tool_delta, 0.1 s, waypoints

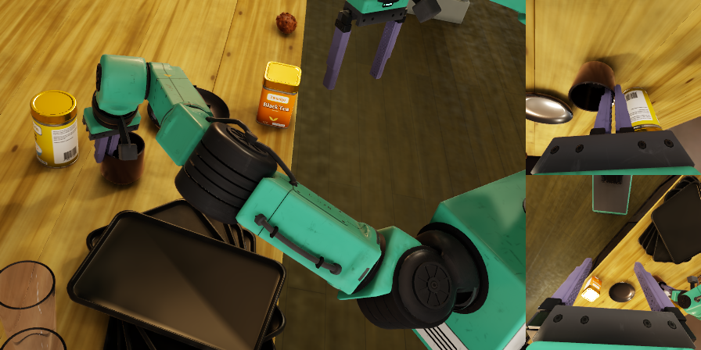R 220 487 771, 0 100 0, -86 0 -52, 80. L -162 744 805, -18 94 29, -86 0 -52, 5. Camera 1729, 11 68 73, 99 -16 0

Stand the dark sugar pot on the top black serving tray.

R501500500500500500500 L493500473500500500496
